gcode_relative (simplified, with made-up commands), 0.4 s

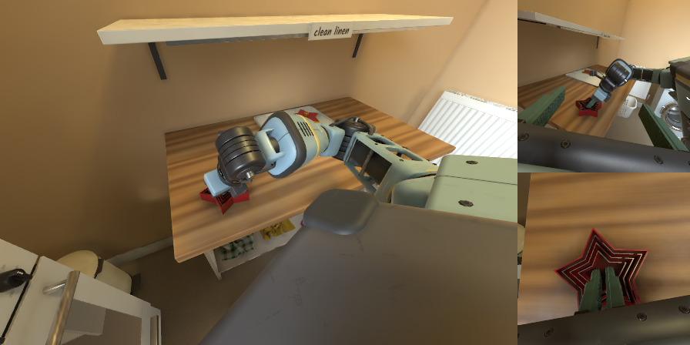R 475 -220 25, 47 -7 -88, -17 -98 -1, 8. L 425 81 245, 4 -100 -7, -100 -4 -7, 110. Camera 191 -59 392, 50 -51 -70, -72 -70 0

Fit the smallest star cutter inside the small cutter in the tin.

T1 G91 G1 X0.0 Y0.0 Z0.0 A0.0 B0.0 C0.0 S0.0
